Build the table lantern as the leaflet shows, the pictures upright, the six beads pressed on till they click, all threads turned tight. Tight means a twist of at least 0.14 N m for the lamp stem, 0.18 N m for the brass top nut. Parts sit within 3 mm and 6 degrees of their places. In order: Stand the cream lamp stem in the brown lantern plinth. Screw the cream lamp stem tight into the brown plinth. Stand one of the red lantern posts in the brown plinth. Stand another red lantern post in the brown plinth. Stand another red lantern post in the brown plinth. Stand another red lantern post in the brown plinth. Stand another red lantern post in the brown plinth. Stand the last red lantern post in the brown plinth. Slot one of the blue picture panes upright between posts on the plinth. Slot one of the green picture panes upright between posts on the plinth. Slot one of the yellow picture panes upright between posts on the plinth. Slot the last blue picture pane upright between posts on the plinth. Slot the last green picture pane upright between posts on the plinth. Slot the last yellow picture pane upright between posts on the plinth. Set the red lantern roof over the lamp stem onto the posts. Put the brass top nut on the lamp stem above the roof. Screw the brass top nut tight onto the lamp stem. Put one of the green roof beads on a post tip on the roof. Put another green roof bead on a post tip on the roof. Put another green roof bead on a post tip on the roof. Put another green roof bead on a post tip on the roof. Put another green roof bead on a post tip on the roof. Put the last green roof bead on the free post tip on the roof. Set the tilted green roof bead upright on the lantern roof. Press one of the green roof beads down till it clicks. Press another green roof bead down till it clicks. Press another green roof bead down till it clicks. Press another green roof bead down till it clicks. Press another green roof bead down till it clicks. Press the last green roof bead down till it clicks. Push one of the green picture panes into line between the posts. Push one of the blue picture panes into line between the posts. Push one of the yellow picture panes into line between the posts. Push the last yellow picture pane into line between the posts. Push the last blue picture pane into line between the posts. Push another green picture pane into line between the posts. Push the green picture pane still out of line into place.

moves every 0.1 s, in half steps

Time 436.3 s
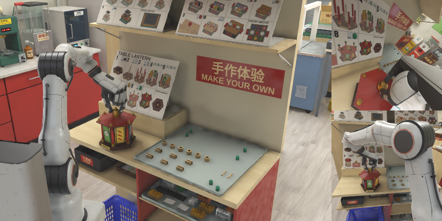C523 R442661634500600501599500483013t521542676i522587679m510564589r486561579l469559572e411582532

R496500501498552500500t500501500i500499500
R496500501498538502500t500499500i500501500
R496500499498518502500t501498500
Rt501497500i500500499
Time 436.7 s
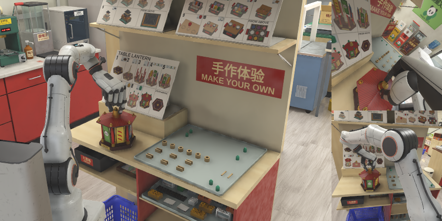C523 R442661635500600500590500456016t521541676i521591679m510564589r486561579l469559572e412587542

R498500498t500497500i500501499
Rt500495500i500506499m500498504r500498503l501498503
Rt500497500i500506499m499499506r500499505l501497504
R500498498500496500500t500500501i500504499m499499511r500496506l501497508
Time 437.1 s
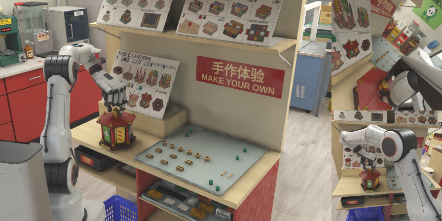C523 R442662635500600500590500456023t521536676i521596678m509563593r486560583l469557575e411587542

R501498496500484500500i499500500m499499510r500498508
R503498496500468500500t500501500i500498500r500500505
R503496496502450500500m500499504r500501505l500500502
R500498498502436500500i500498500m500500503r500500503l500500503
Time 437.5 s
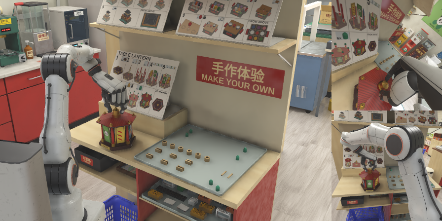C523 R442662635500600500598500478021t521537677i522597678m509561602r486558590l469556582e411583535

R501496496502424502500m500501503
R501496496502418502500r500499502l501500502
R503496496502416500500
R502498498504418501500
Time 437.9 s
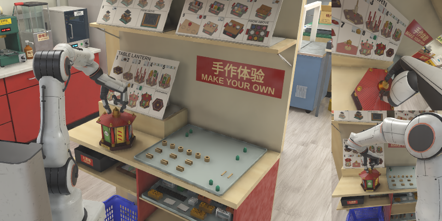C523 R442662635500600498592501539021t521537676i522597678m509562605r486557593l470556584e413576517

R500498498504422503500
R501496496504428501500
R502496498504436501500
R502496498504442503500
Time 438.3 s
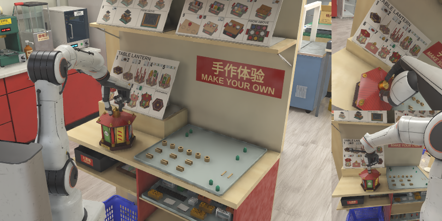C523 R442662635501600499558501581021t521537676i522596678m509562605r486557594l470556585e414574506

R502498498504448503500
R502498498502452502500
R502496498502454502500
R502496500502456502500
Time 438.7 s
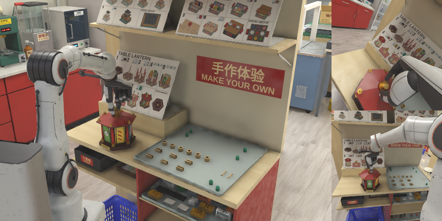C523 R442662635501600499523501597021t521537676i522596678m509562605r486557594l470556585e415574504

R502498500502456502500
R502498500502454502500
R502498498501450504500
R500496498501446504500
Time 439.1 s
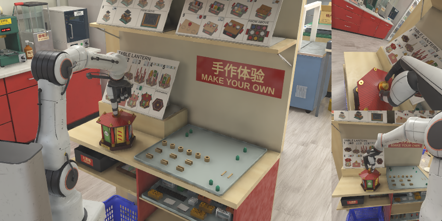C523 R442662635501600499488501599021t521537676i522596678m509562605r486557594l470556585e417574508

R500498500502442502500
R500498500502436502500
R500498500499432504500
R502498500499440504500
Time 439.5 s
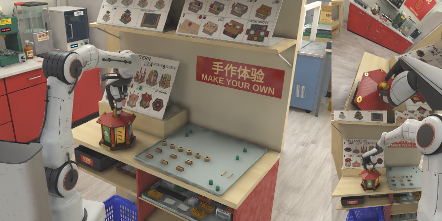C523 R442661635501600500443501582021t521537676i522596678m509562605r486557594l470556585e423577518

R500500500499454504500
R500498498499474504500
hold
hold
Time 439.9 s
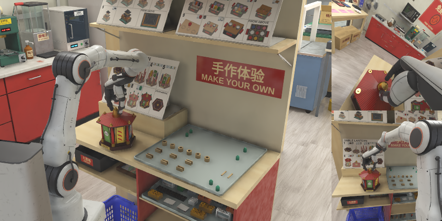C523 R442661635500600501426500568021t521537676i522596678m509562605r486557594l470556585e427580525

hold
hold
hold
R501496496t500504500i500495500
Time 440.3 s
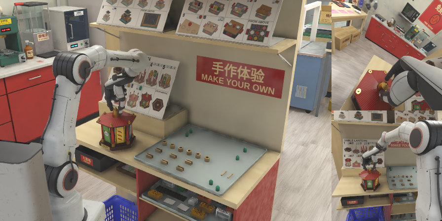C523 R442661635500600500427500568021t521537676i522596678m509562605r486557594l470556585e427580525

hold
Rt500504500i500495500
Rt500504500i500495500
Rt500499500i500495500
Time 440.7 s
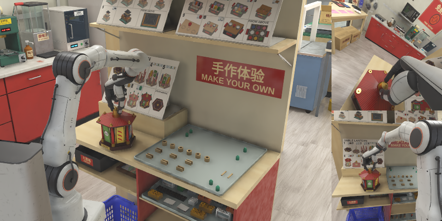C523 R442661635500600500427500568014t521541677i522590678m509562605r486557594l470556585e427580525

Ri500495500
Rt500507498i500494498
Rt501519495i502484494m500500496r500500496l500501497
Rt503529491i505474490l501500496
Rt503530491i505472490m500500495r500500496l501501496
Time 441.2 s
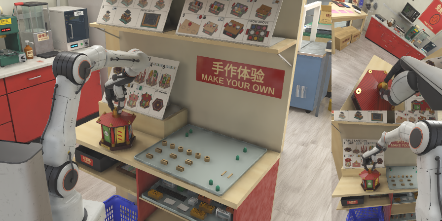C523 R442661635500600500427500568011t521542676i522587678m509562602r486557590l470556582e427580525

Rm500500495r500500496l501501496
Rm500500496r500500496
R498498498i504472489m500500496r500501496l500501497
Rm500500496r500501496l500501497
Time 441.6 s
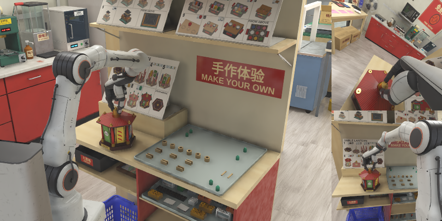C523 R442661635500600500427500568011t521543676i522587678m509563597r486557586l470557577e427580525

hold
R500500498500508500500m500500496r499501496l500501497
R500504498500522500500
R498506498500532498500m500501496r499502498l500501498
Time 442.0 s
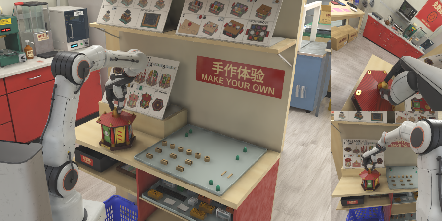C523 R442661635499600500432500573011t521543676i522587678m509563592r486559581l469559574e426579523

R498506498500534498500
R500506498500536500500m500501498r500502499
R500506498500536500500
R501506496500536498500
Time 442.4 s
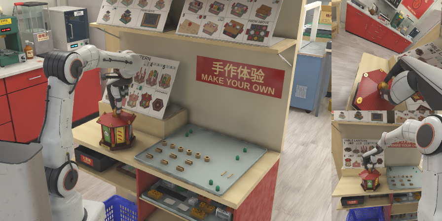C523 R442661635499600500454500589012t520543676i522587678m509564589r486560580l469559573e422576516

R501506496500536498500
R499508496500536498500
R499508496500536498500t506529491i505473490
R501506496500536498500
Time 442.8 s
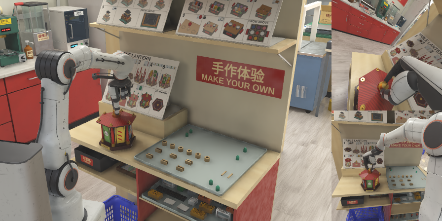C523 R442661635500600500480500598012t519543676i522587678m509564589r486561580l469559573e418575510

R501506496498536498500
R499508496498536498500
R499508496500536498500
R499508496500536500500
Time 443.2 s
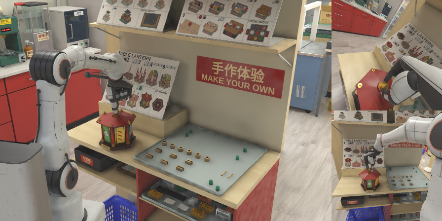C523 R442661635500600501507499600011t519543676i523587678m509564589r486561580l469559573e416574505

R499508496498536500500
R499508496498536498500t508528491
R499508496498536498500
R499508496498536500500
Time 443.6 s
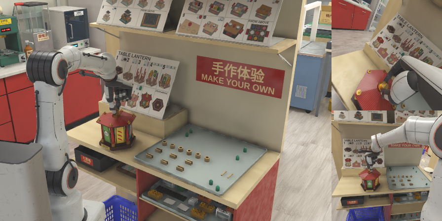C523 R442661635499600501533499594011t518543676i523587678m509564589r486561580l469559573e414574504

R499508496498536500500t510528491i503474490
R499508496496536497500
R499508496496538497500
R499508496498538500500
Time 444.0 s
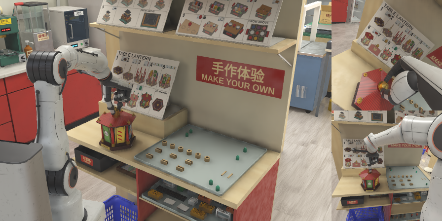C523 R442661635500600501558500582011t519543676i523587678m509564589r486561580l469559573e414574505

R499508494498536500500
R499508496496536497500
R499510496496538499500
R499510496498538500500
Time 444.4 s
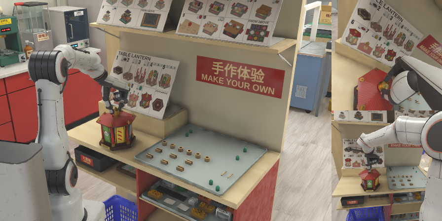C523 R442661635500600501577500563011t519544676i523588678m509564589r486561580l469559573e413574509

R499508496498536500500t511528490
R499508496496538499500
R499508496496538499500
R497508495498536500500
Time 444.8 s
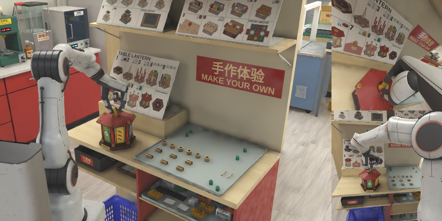C523 R442661635500600501592500540011t519544676i523588678m509564589r486561580l469559573e413576515

R499508496498538500500
R499510496496538499500
R497508495496538501500
R497508495498532502500t512528491
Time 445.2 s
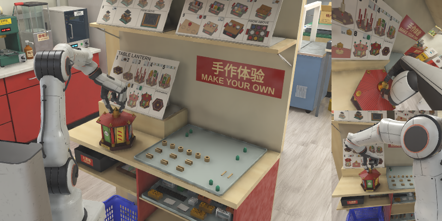C523 R442661635500600501599499514011t519544676i523588678m509564589r486561580l469559573e412578523

R499510496498522502500
R497510495498516502500
R497508495498514502500
R497508495498514502500
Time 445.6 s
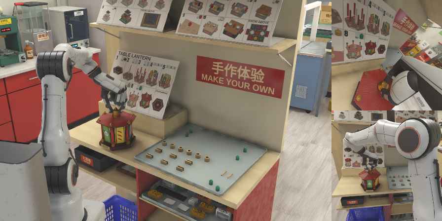C523 R442661635500600501600500501011t519544676i523588678m509564589r486561580l469559573e412579527

R497508495498514502500
R496508497498514500500
R496508497498514500500
R497508495498514502500
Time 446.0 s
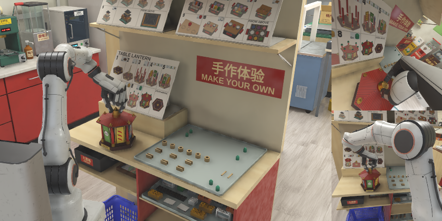C523 R442661635501600501600499492011t519544676i523588678m509564589r486561580l469559573e411581530

R497508495498514502500t513528491
R496508497498514502500
R500498498500498500500
hold
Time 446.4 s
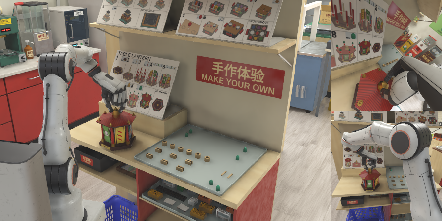C523 R442661635501600500599499488011t520544676i523588678m509564589r486561580l469559573e411581531

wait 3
Rt509520494i502481494
Rt503506499i501494499
Rt500499500i500501500
Rt500499500i500501500
Rt501498500i500501500
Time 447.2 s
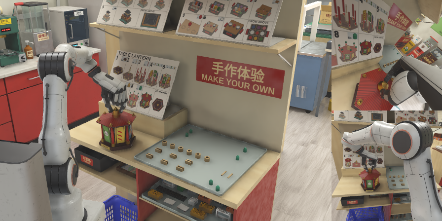C523 R442661635501600501599499489014t520542676i523590678m509564589r486561580l469559573e411581531

Rt501498500i500501500
Rt501494500i500506500m500500503r500499502l500499502
Rt500495500i499507499m500497506l501497504
Rm500499508r500498508l501496506
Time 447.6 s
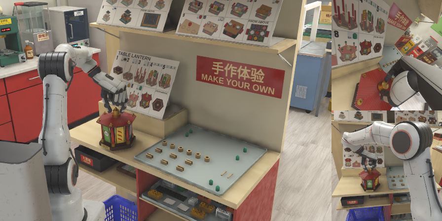C523 R442661635501600500599499489022t521537676i523596678m509563592r486560582l469558575e411581531

Ri499501500m500500509r500498506l501498507
Rm499500509
Rm500498505r500500503l500501504
Rm500500503r500500503l501500503
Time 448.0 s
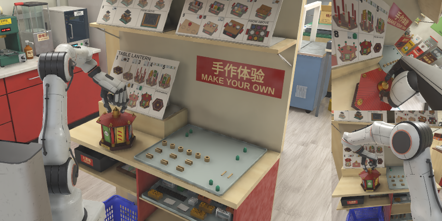C523 R442661635501600501599499489023t521536676i522597678m509561603r486558589l469556582e411581531

Rm500501502r500500503
Rr500500503
R500494498r500500503l500500501
R500476498r500499502
